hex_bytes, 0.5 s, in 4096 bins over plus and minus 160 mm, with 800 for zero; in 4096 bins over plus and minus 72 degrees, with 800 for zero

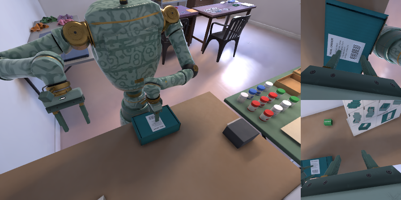R -273 411 277, 22 88 -43, -90 0 -44, 64. L 8 622 471, 4 100 -6, -40 7 91, 60. Base. Camera 723, -2 72 69, 100 2 0

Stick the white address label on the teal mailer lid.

8008008008008008006B953A98E44387280D7FD750800800800
